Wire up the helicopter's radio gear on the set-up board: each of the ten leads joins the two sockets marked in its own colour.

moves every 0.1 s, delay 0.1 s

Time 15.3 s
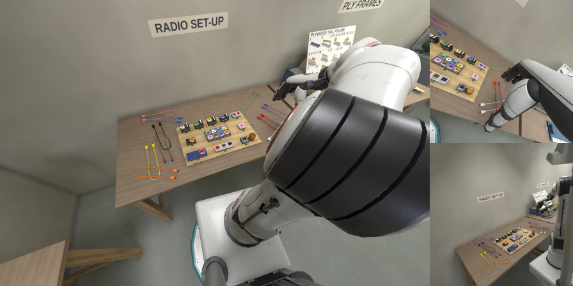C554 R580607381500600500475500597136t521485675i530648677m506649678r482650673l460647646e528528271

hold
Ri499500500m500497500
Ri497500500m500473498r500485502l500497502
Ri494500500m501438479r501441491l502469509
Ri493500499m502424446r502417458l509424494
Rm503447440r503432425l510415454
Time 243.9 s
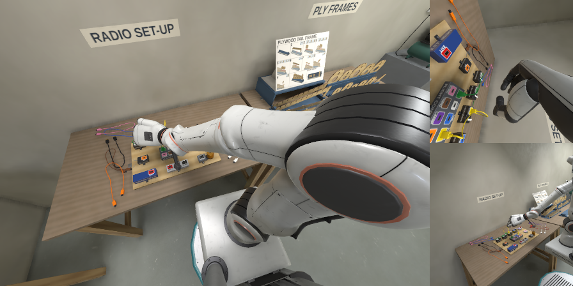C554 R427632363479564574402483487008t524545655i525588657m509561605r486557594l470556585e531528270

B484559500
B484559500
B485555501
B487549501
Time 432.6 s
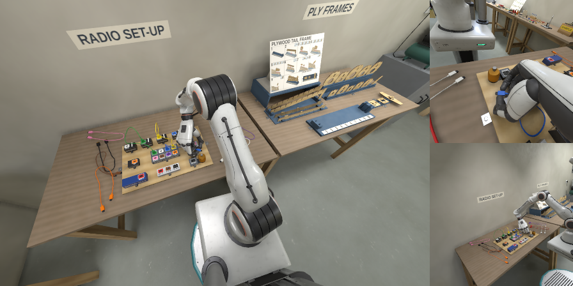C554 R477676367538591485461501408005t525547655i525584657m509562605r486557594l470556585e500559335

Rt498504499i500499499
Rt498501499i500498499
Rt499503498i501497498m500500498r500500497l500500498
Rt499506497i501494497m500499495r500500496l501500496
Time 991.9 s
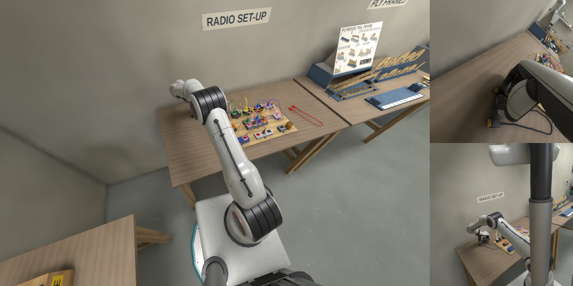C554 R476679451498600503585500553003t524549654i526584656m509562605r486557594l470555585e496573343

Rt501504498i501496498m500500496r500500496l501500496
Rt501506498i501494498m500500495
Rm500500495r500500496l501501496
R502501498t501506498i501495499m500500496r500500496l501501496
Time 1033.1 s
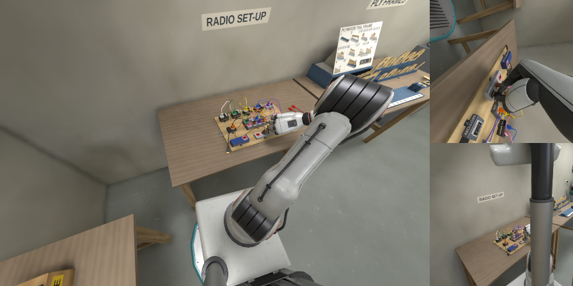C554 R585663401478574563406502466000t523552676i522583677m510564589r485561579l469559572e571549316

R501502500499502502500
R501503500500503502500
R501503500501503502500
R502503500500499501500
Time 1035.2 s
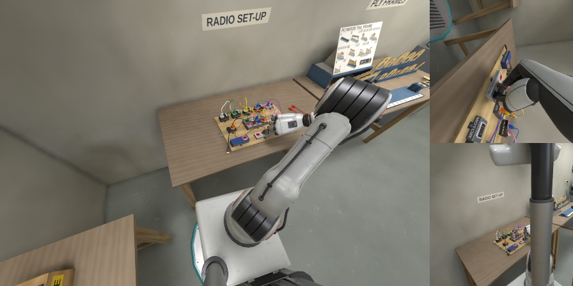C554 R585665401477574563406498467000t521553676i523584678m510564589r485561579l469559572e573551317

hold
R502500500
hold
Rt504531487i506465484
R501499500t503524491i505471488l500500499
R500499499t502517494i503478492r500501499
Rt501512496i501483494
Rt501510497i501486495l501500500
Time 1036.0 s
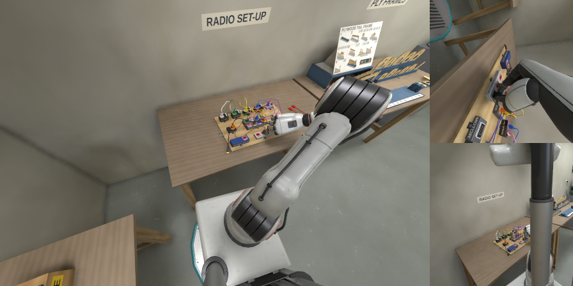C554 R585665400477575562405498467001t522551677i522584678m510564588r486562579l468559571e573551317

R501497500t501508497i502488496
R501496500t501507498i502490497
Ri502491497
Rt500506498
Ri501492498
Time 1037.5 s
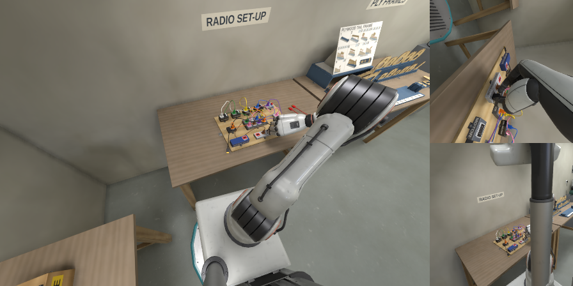C554 R587662396477575563405498468006t522548677i523587678m510564589r486562579l469559571e572549314

R503473487m500499506r500498505l501497508
R501470496t499498500m499499511r500497510l500498505
R499480500i499500500m499499509r500499506l501497505
Rm500500504r500500505l501499506
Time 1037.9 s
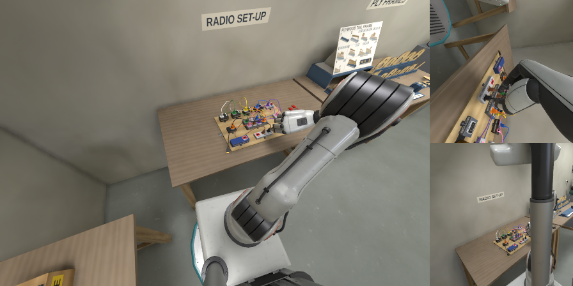C554 R588651392478575563405499468007t522546677i523587678m509562598r486558587l469556578e569544309

Rm500500503r500500503
Rm500500503r500500503l500501504
Rr500500502
Rm500500503r500499502l501500501
Rt500498501i500503501
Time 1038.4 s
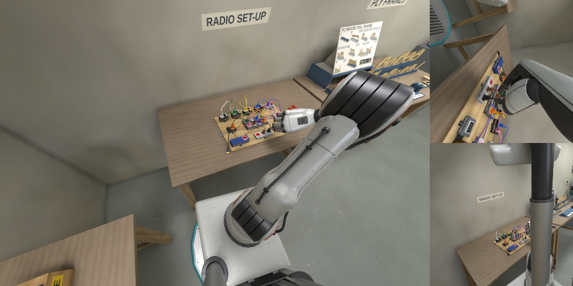C554 R588650392477575562405498468007t521546677i522587678m509561603r486558592l469556584e568544308

Rt499486503i498518503
Rt499465503i498540503
Rt500450499i499547499m500500501r500500501
Rt501458496i501540494
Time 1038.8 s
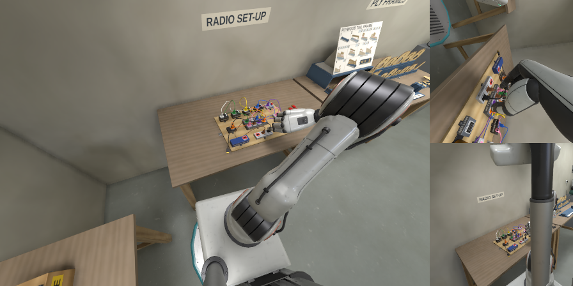C554 R588650392477575562405498468061t520511680i520627681m509561605r486558593l470555585e568544308

Rt501473495
hold
hold
hold
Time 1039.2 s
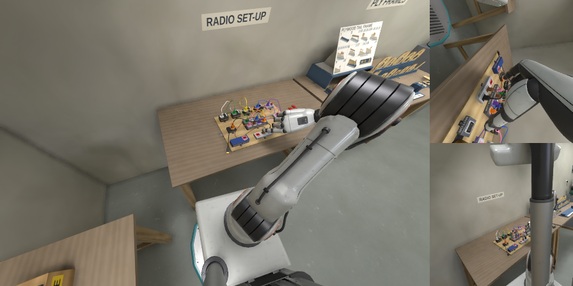C554 R588650392477575562405498468099t521485675i521648676m509561605r486558594l470555585e568544308

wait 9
R500493497t500507501i500493502
R502487494t500512501i500486502
R503480489t500516501i500483502
R503477487t500513500i500487500
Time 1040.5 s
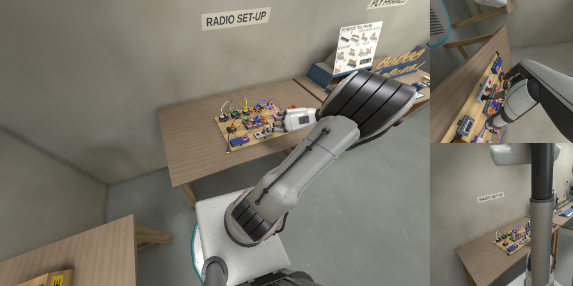C554 R589647391477575562405498468083t522494676i521637678m509561605r486558594l470555585e567542306

R502484491t500513500i500489500
Rt500514500i500489500
Rt500514500i500488500
Rt500511498i500488496
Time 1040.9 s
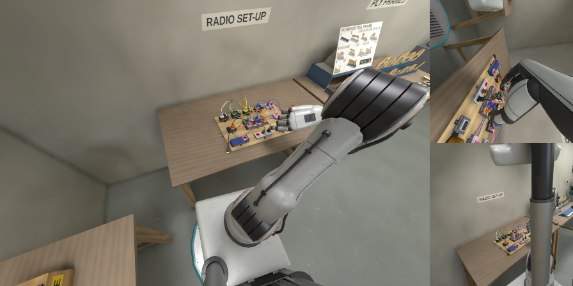C554 R590641388477575563405499468058t522512676i521621678m509561605r486558594l470555585e566541304

Rt500509494i500488489
Rt500509487i502488481
Rt500508485i502489483
Rt500503492i502490490
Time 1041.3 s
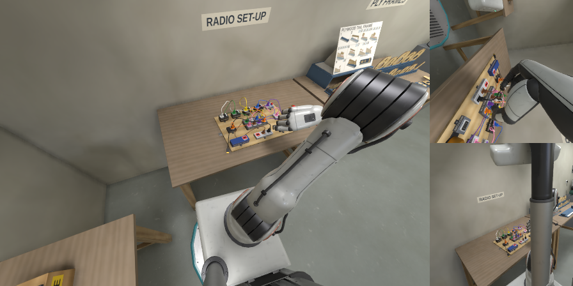C554 R590641388477575563405498468034t522527667i523602662m509561605r486558594l470555585e566541304

Rt501506491i501490498
Rt502510494i501489500
Rt502511495i501488500
Rt502508499i501494500
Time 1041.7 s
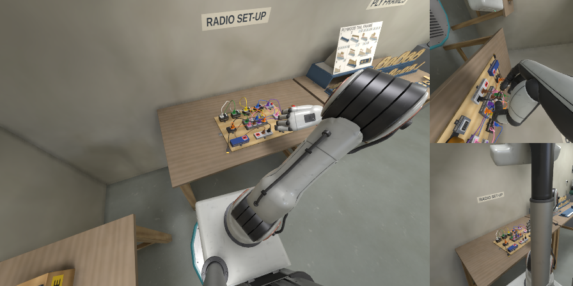C554 R590641388477575562405498468021t523534656i524591657m509561605r486558594l470555585e566541304

Ri501495500 B499497500
Rt500508500 B494488500
Rt500509500 B488476500
Rt500504497i501494497m500500498r500500499l500500499 B483465500
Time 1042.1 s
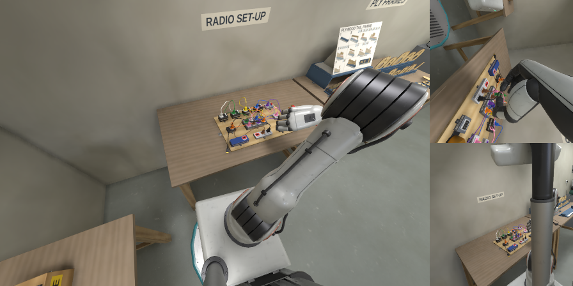C554 R590641388478575562405499468008t525543655i526583657m509561605r486558594l470555585e567541304

Rt500500499i499500500m499500500r500499500l501500500 B479456500
R500500499t500499500i499500500l500500501 B476449500
Rt501506498i501496498m500500499r500500498l500500498 B474446500
Rt500502500i500501500m500500501r500500501l500501500 B473446500
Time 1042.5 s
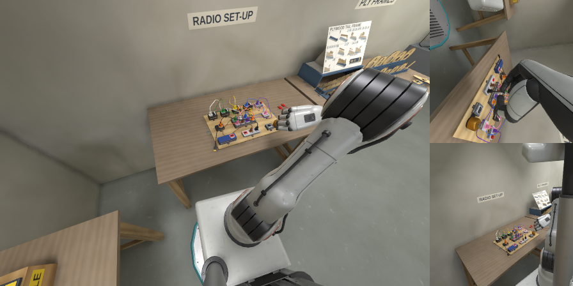C554 R590642388478575562405499468003t525547654i526581656m509561605r486557594l470555585e566541304

Rt500502501r500500501l501500500 B475448500
Rm500501501 B478453500
B481462500
B486472500
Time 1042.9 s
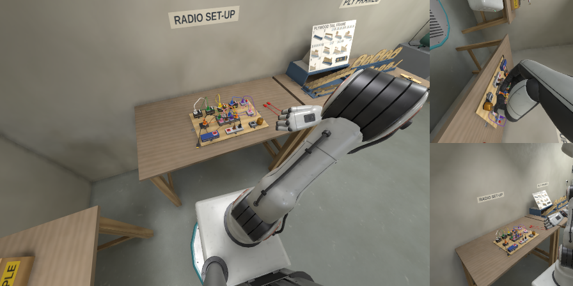C554 R589642388477575563405498468000t525551655i526582656m509562606r486557594l470556584e565541304

B492484500
hold
hold
hold
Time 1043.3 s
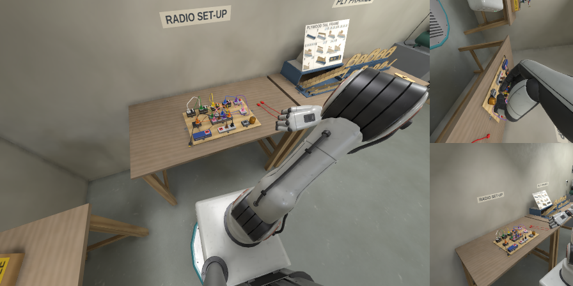C554 R589642388477575563405498467000t525551655i526582656m509562605r486557594l470555584e565541304

hold
hold
hold
hold
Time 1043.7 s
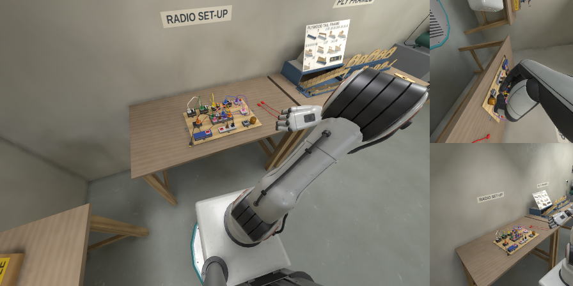C554 R590642388477575562405498468000t525551655i526582656m509562605r486557594l470555584e566541304

R485498500497501500500
R470497500495503499500
R454495500492504498500
R444494500490505498500
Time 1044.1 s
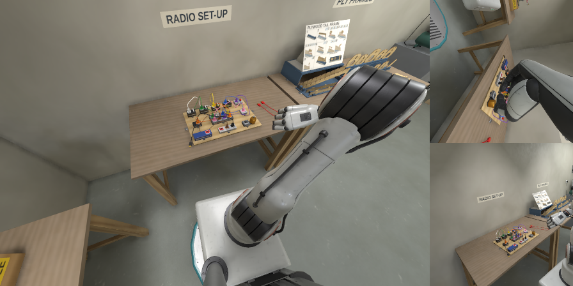C554 R583641388479577560405498470000t525551655i526582656m509562605r486557594l470555584e561538303

R441495501489505499500
R440495500489505499500
R441495501490505499500
R440496501491505500500
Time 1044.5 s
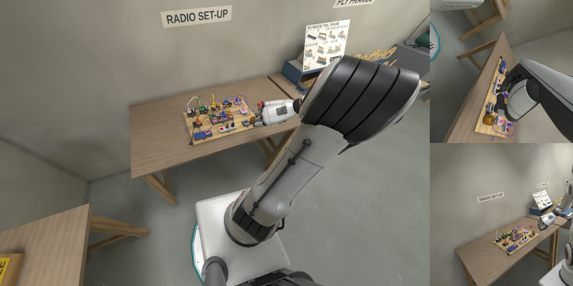C554 R556640387487588546402497479000t525551655i526582656m509562605r486557594l470555584e543531294

R441497500491505500500
R441497500491505500500
R441497501491505500500
R440498501491504500500
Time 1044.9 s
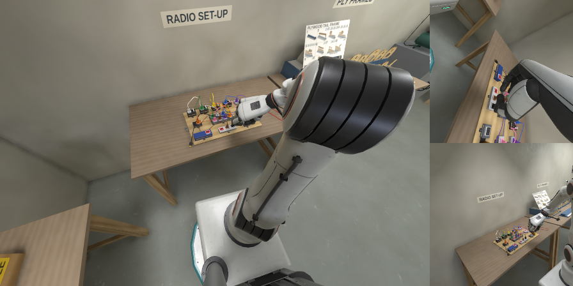C554 R530639387493594533401497488000t525551655i526582656m509562605r486557594l470555584e536529289

R441499502491504501500
R441501502491505501500
R442504502491505500500
R442505501491505500500
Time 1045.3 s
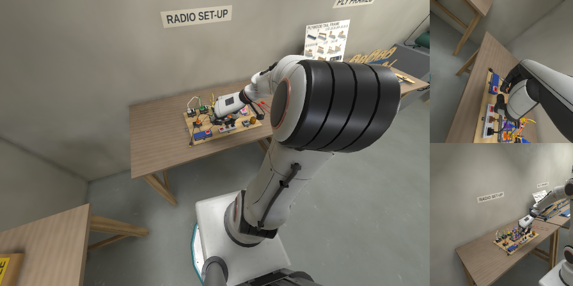C554 R508640387497598521400498495000t525551655i526582656m509562605r486557594l470555584e533529289

R442509501491505501500
R443513502491505501500
R446520502491505501500
R451527502492505501500
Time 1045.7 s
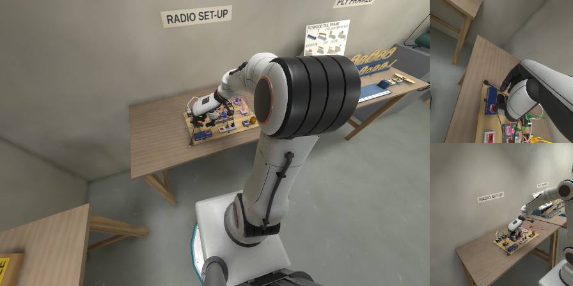C554 R483644387500600506400500503000t525551655i526582656m509562605r486557594l470555584e528531297

R463535501495503501500
R475540500497502501500
R487534500
R495525500
